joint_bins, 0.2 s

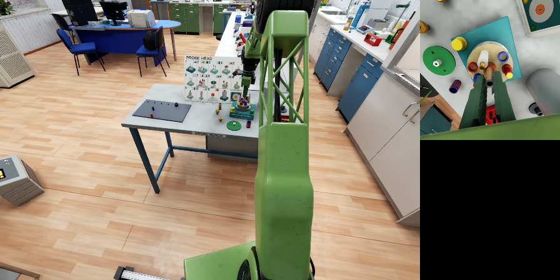R joints 16 42 85 0 52 -74, 918 -246 122, 0 0 -100, 85 -53 0, 13. Torso joints 633. Base. Camera 20 176 679, 71 -16 -69, -22 -97 0

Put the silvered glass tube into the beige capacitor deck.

128 129 129 128 126 128 24 128 128 128 128
